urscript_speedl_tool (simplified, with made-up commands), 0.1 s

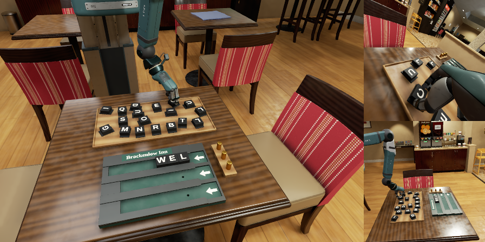R -35 536 829, 15 98 11, 59 0 -81, 20, tips 16 22 125, 15 71 125, 6 44 65. Camera 1328, 1 62 78, 100 -1 0

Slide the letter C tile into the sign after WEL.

speedl(in_tool([-0.009, 0.074, -0.099, 0.01, 0.03, 0.15]), a=5)
rq_move(242)
set_thumb([0.000, 0.000, 0.000])
set_index([0.000, 0.000, 0.000])
set_middle([0.000, 0.000, 0.000])
